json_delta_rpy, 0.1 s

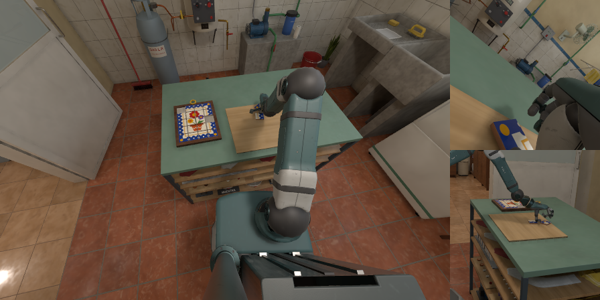R 732 -67 30, 36 -4 -93, 92 -12 37, 32, tips 15 14 109, 15 80 110, 6 43 74. Base. Camera 7 172 723, 50 -1 -87, -2 -100 0

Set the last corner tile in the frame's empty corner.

{"arm": {"rotation": {"roll": -3.1, "pitch": 0.7, "yaw": 2.3}}}
